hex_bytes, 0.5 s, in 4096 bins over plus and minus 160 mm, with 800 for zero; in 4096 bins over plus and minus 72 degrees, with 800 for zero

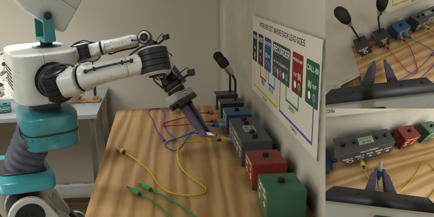R 121 513 1489, 52 81 -28, -47 0 -88, 19. L 66 444 1997, 61 76 -22, -33 -1 -94, 29. Base. Camera 598, -1 27 96, 100 4 0

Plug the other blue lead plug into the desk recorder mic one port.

69E3348C79BB7F95A9FFF800800800800800800C69800800800
